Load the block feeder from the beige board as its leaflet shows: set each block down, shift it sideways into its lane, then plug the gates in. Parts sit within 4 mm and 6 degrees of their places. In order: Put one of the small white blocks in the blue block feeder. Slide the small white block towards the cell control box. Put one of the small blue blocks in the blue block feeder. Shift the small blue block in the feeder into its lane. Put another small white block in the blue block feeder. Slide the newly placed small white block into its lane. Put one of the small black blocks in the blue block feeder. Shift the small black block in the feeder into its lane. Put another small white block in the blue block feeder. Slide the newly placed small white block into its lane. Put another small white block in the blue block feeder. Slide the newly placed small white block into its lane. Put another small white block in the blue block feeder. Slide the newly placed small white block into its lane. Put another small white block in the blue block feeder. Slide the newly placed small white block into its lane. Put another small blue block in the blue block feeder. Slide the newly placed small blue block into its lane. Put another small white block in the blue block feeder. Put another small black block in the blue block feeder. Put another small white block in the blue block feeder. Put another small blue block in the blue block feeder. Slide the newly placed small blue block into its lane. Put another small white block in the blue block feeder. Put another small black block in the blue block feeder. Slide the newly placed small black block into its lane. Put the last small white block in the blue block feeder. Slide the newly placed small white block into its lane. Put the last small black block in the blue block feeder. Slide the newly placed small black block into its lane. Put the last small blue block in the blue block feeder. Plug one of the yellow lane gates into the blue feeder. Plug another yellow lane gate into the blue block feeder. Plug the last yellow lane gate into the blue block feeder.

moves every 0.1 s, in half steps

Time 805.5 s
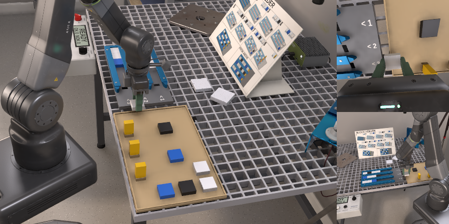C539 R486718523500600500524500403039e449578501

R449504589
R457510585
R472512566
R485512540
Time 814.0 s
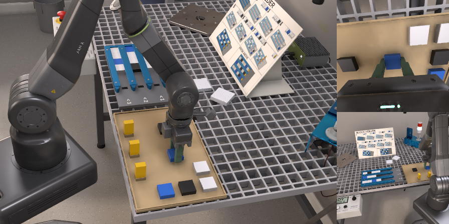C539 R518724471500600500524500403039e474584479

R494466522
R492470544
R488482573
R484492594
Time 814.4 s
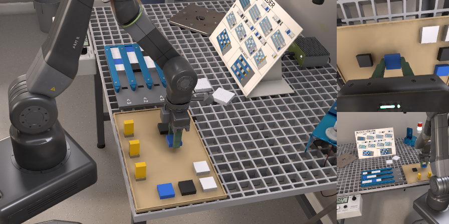C539 R516718483500600499524499403039e468581483

R482498606
R482500606
R482500606
R482500606
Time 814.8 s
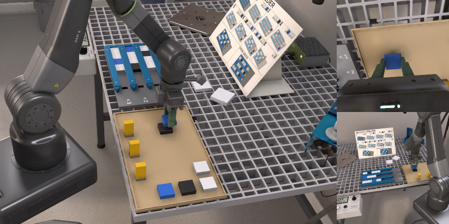C539 R513718506500600499524499403039e464581493

R483500604
R483500604
R483500604
R483500604
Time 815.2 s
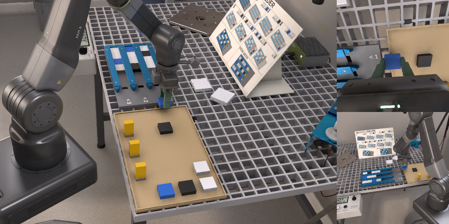C539 R509718529500600499524499403039e461584504

R483504601
R483510593
R483512569
R489510542
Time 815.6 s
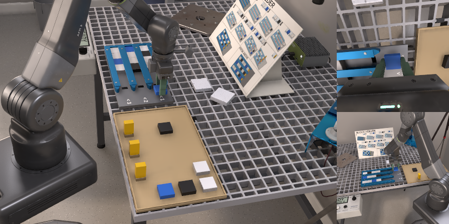C539 R506720546500600499524499403039e460588515

R495506517
hold
hold
R499498499
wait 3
R499498499
hold
hold
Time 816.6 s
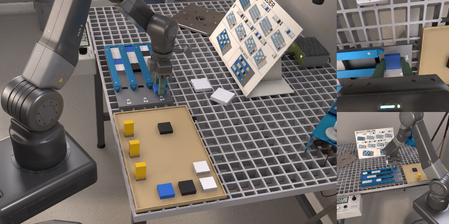C539 R506721548500600500524500403039e460588516

R499506499
R500512500
R500510500
R499504499500500500513
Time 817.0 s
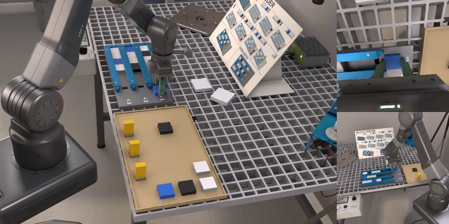C539 R506723549500600500524500403039e460589517

R499502499
hold
hold
hold
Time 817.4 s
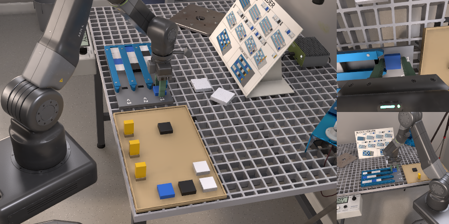C539 R506723549500600500524500403052e461590518

hold
hold
R495496509503500500500
R493496523508500500500
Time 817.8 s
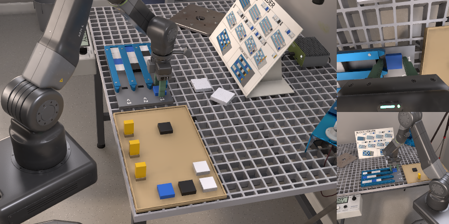C539 R505723549500600500524501403052e460590518

R487494547517500502500
R482492567524500506500
R479490576526500507500
R479490573524500506500
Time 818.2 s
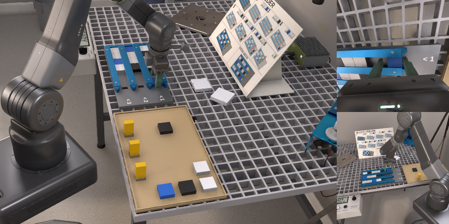C539 R502722563497599516523516404052e459590519

R480492569517500505500
R483494563510500504500
R487496547506500503500
R491498527
